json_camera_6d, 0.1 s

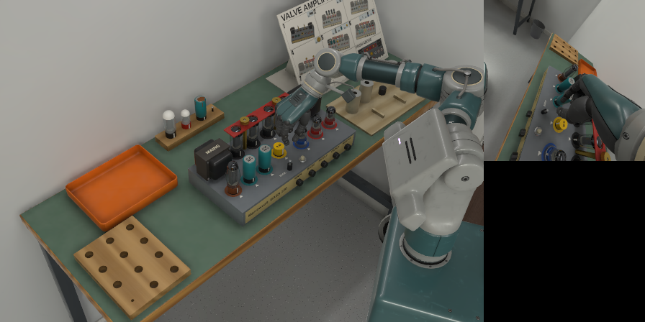R 129 -57 1489, -5 72 69, -85 33 -41, 3, tips 15 34 124, 16 60 126, 7 43 74, -10 40 66, -21 39 59. Base. Camera 1175, 0 -71 -70
{"arm": {"position": [0.129, -0.057, 1.489], "rotation": [0.522, 0.607, -0.600, -0.852, 0.330, -0.407], "gripper": 0.003, "thumb": [0.015, 0.034, 0.124], "index": [0.016, 0.060, 0.126], "middle": [0.007, 0.043, 0.074], "ring": [-0.010, 0.040, 0.066], "little": [-0.021, 0.039, 0.059]}, "base": [0.000, 0.000, 0.000]}

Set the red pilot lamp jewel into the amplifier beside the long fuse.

{"arm": {"position": [0.127, -0.056, 1.488], "rotation": [0.522, 0.607, -0.600, -0.852, 0.330, -0.407], "gripper": 0.003, "thumb": [0.015, 0.034, 0.124], "index": [0.015, 0.060, 0.126], "middle": [0.006, 0.043, 0.074], "ring": [-0.010, 0.041, 0.065], "little": [-0.021, 0.039, 0.059]}, "base": [-0.006, -0.008, -0.001]}
